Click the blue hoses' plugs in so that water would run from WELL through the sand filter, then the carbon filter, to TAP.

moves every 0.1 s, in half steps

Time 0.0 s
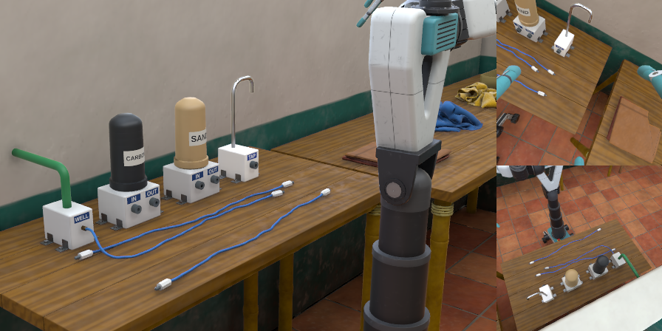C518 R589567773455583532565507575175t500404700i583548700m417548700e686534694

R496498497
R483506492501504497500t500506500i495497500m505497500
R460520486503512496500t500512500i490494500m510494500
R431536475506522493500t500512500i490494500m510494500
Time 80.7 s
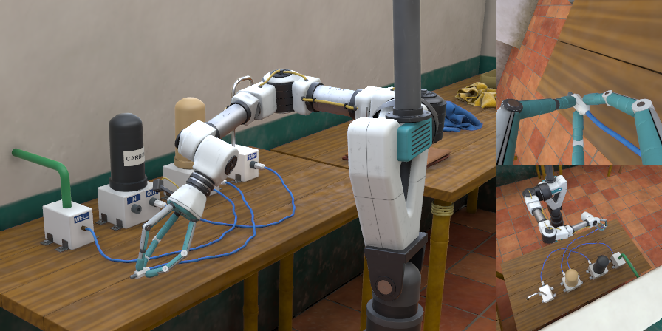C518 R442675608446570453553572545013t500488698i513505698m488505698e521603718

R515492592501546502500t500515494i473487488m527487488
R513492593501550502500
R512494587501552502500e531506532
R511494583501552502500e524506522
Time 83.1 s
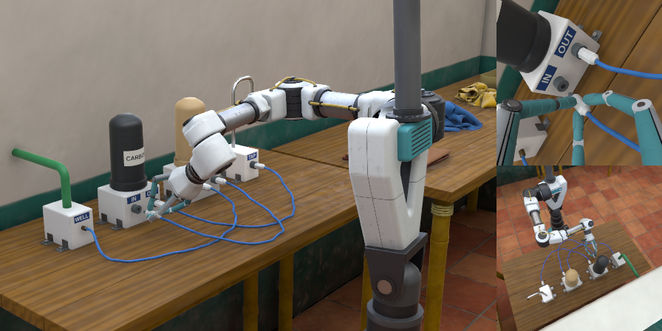C518 R437676689443567548551574456012t500489697i512505698m488505698e528611726

hold
Rt500513496m529489487
R499498498i470489486
R490496507498502496500
R482494513497502495500
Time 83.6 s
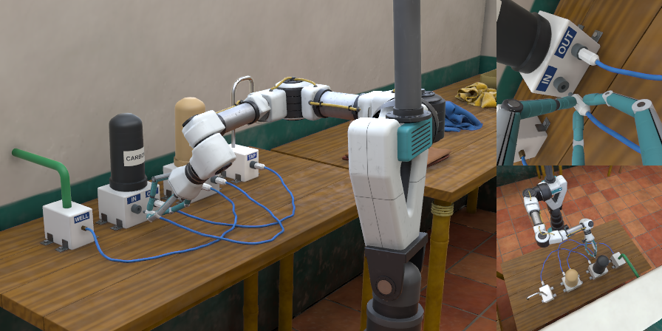C518 R437676689444567548551574456012t500489698i512506698m488505698e528611726

R477494517t500512496i472490488m528491488
R480496514
R484496512m527491488
R485496511t500511496i472491488
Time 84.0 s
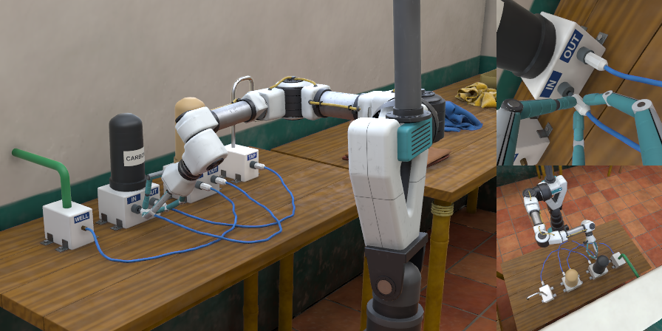C518 R433676692445569548552572455012t500489698i512506698m488506698e528610726

R487498510
R488498508
Ri471488487m530489487
Ri471487486m531488486
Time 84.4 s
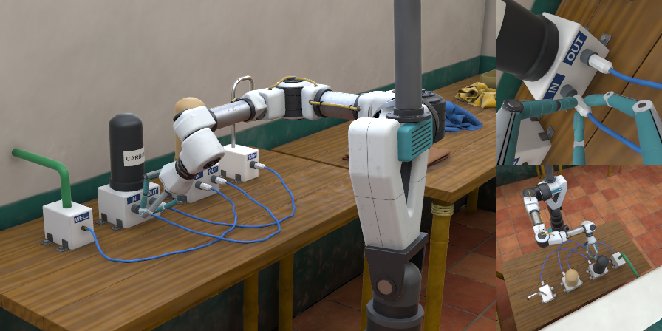C518 R432676693445569547552572455012t500490697i512507698m488507698e528610726

Ri471487487m530488487
hold
Ri471488487
Rt500510497i470488486m530488486
R496498502t500514495i464485482m536485482
R494498505t500515495i463484481
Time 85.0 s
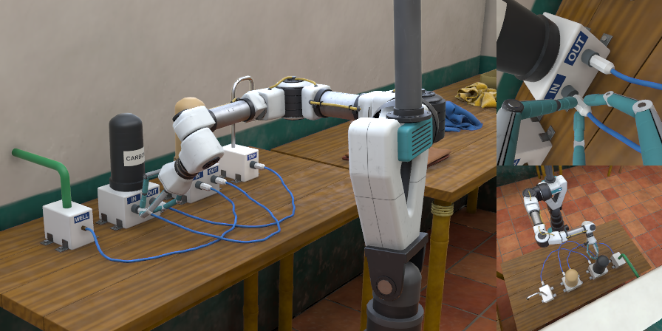C518 R432676694445569547552572455012t500490697i512507698m488507698e528610726

R491498509m537485482
R489498510m537485481
R486500513i464485482m536485482
R485500516t500513495
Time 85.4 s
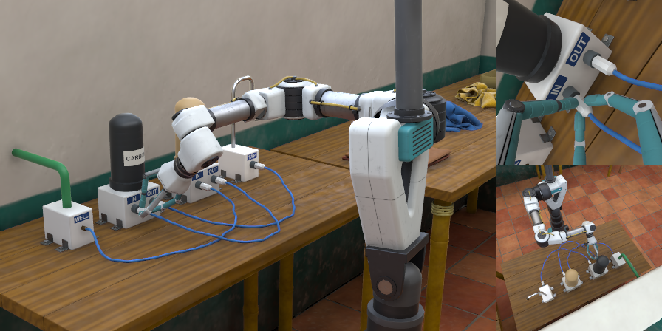C518 R431676694445569547552572455012t500492697i512508698m488508698e528610726

hold
hold
R488500512t500510497i464482482
hold
